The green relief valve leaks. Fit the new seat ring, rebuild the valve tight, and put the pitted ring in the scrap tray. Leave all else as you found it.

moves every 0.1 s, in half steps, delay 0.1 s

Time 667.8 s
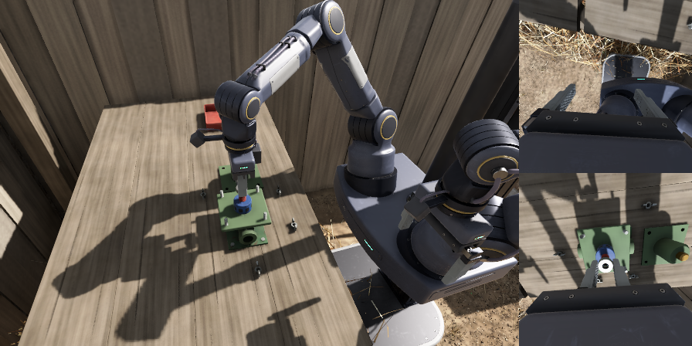C541 R488626382500600500480500598027e535551443 L575618332500600500471500596110e651553315

R548510582
R557536593
R558550594
R557556591
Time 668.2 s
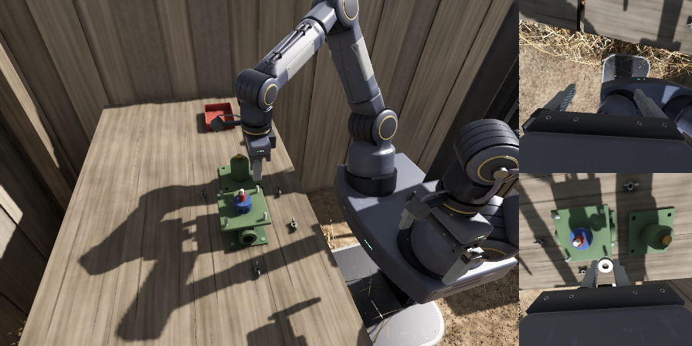C541 R498628398499600500480500598027e545545455 L575618332500600500471500596110e651553315

R556562590
R553564587
R547564577
R539558562
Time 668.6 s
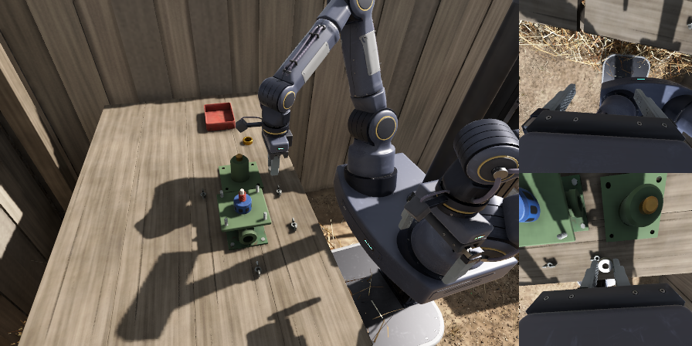C541 R510642417500600500480500598027e557542465 L575618332500600500471500596110e651553315

R529552546
R520548532
R512538517
R504528504
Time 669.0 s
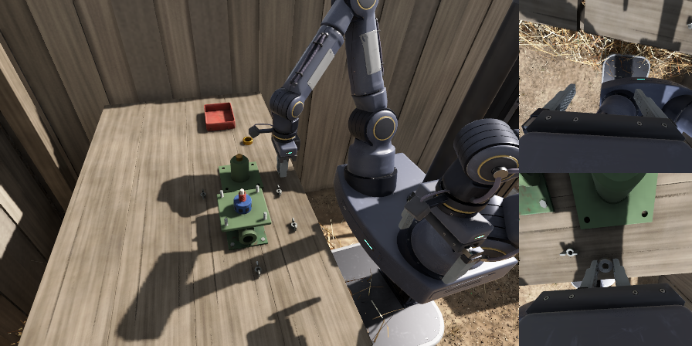C541 R516654428500600500480500598027e558543467 L575618332500600500471500596110e651553315

R500514500
hold
R502500501
hold
R502500501500500500513
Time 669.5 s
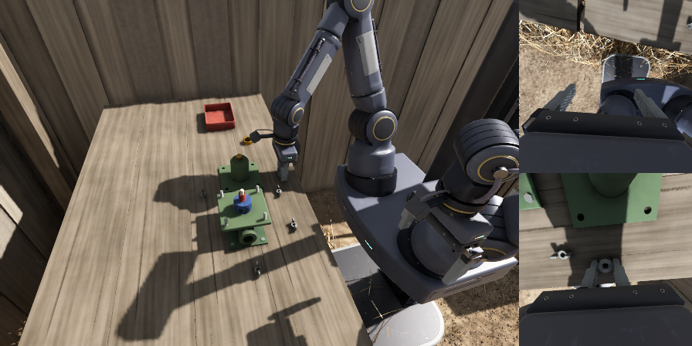C541 R517658429500600500480500598027e556543467 L575618332500600500471500596110e651553315

hold
hold
hold
hold
hold
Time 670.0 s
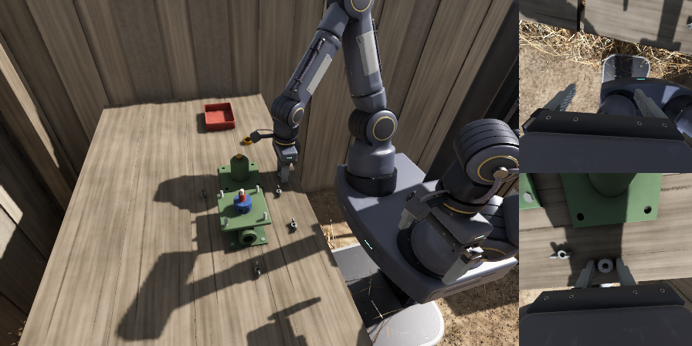C541 R517658429500600500480500598040e556543467 L575618332500600500471500596110e651553315

R500496500
R500486500
R497470496500500500490
R488446479
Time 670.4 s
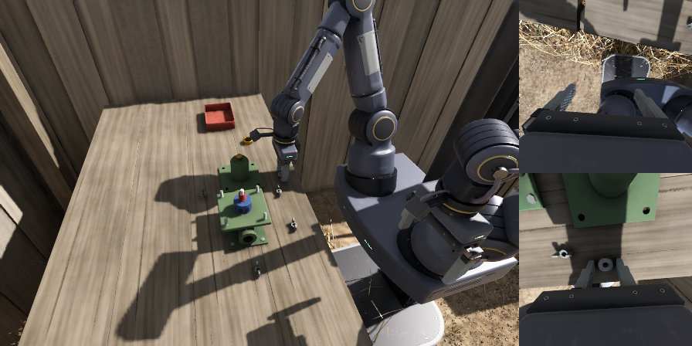C541 R517656428500600500480500598040e557543467 L575618332500600500471500596110e651553315

R475422456
R460416433
R448420416
R441426404e442514464
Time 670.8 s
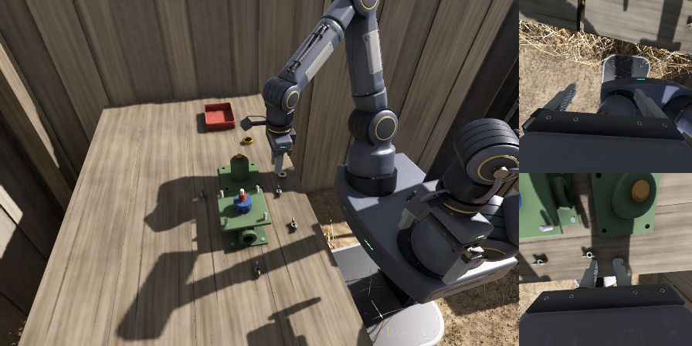C541 R510640417500600500480500598030e558542466 L575618332500600500471500596110e651553315

R440432396e431518455
R436442395
R437454397
R445482408
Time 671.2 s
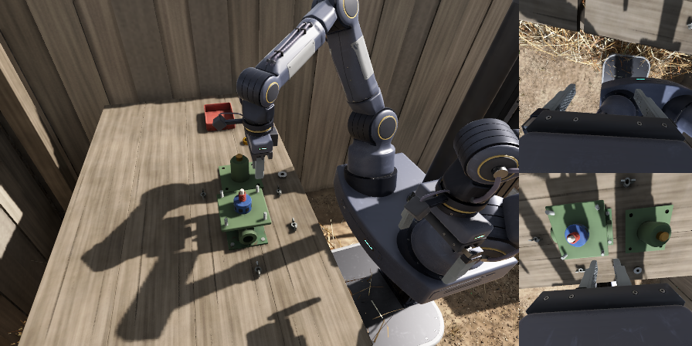C541 R496626395500600500480500598030e544546456 L575618332500600500471500596110e651553315

R454510426
R472532457
R493544487
R501540503
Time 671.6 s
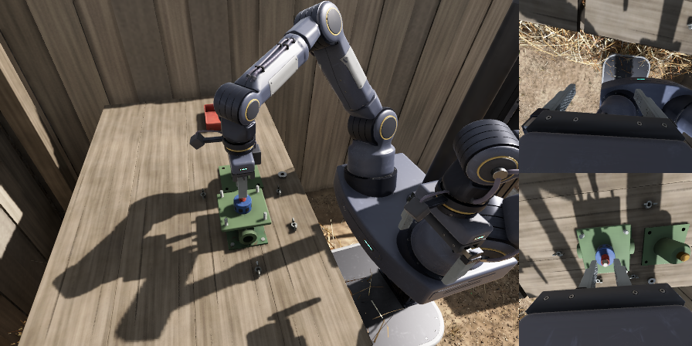C541 R488629381500600501480499598030e533552443 L575618332500600500471500596110e651553315

R503528504497500501477
R501514503
R501504503500500500500
hold
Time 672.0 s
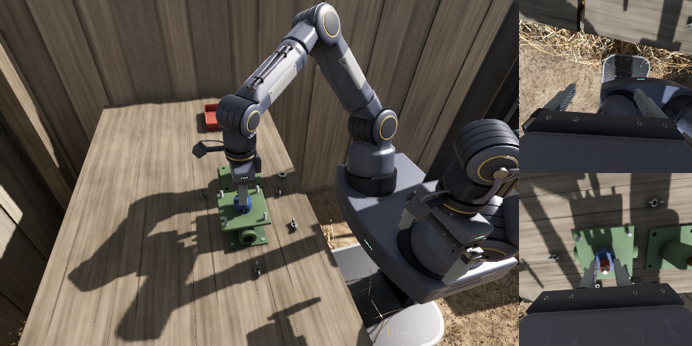C541 R488634382500600500480500598030e532553442 L575618332500600500471500596110e651553315

hold
R502498501
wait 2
R502460501
R507428504
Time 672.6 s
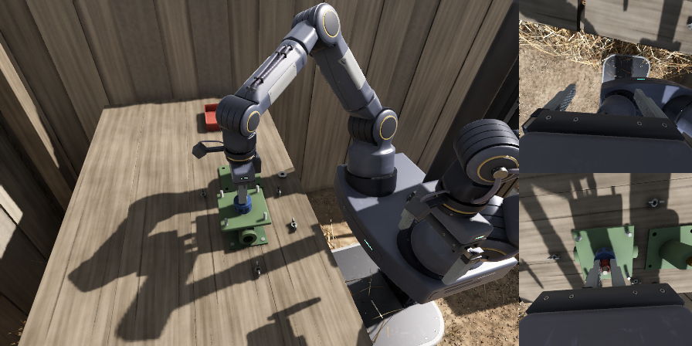C541 R488634382500600500480500598017e532553442 L575618332500600500471500596110e651553315

R540440518
R576474531
R595514538
R596550541
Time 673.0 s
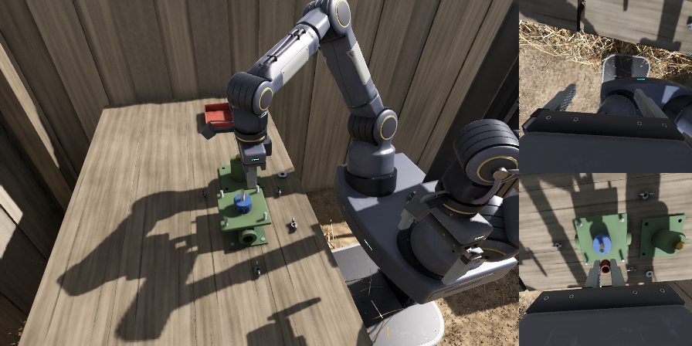C541 R496624385500600500480500598017e540547448 L575618332500600500471500596110e651553315

R594574540
R585580536
R572580529
R559576525
